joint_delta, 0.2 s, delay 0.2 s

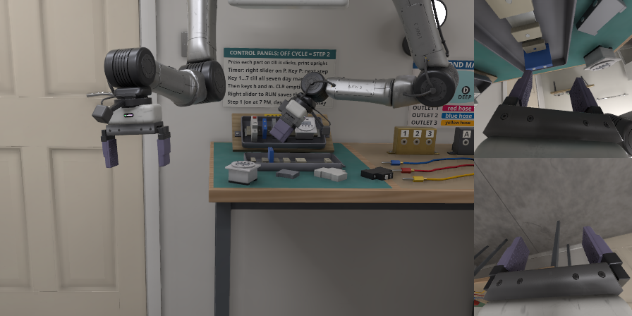R joints 18 -8 9 89 -5 -101 170, 515 -218 140, 8 9 -99, 4 -100 -9, 94. L joints -6 28 -107 116 -38 -61 16, -56 -24 93, 23 -56 -80, 96 0 28, 66. Torso joints 761. Base. Camera 1403 165 377, -95 -20 -24, -21 98 2

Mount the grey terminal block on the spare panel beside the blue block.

L561475444524503371242500 B500500500
